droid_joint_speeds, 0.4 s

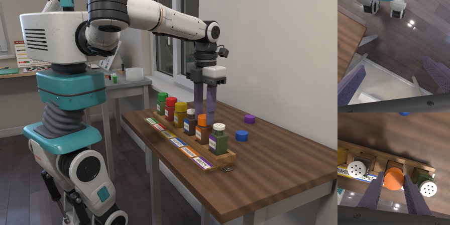R joints 64 127 -74 122 -79 78 10, 187 -542 115, 0 0 -100, -24 -97 0, 42. L joints 130 38 -85 109 -49 106 -84, 315 140 359, 0 0 -100, -30 95 0, 128. Torso joints 389. Base. Camera -468 -1007 412, 69 65 -33, 68 -73 -2

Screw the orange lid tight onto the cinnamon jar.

[0.00, 0.00, 0.00, 0.00, 0.00, 0.00, 0.46, 0.71, 0.00, 0.00, 0.00, 0.00, 0.00, 0.00, 0.00, 0.00, 0.002, 0.000, 0.000, 0.000]
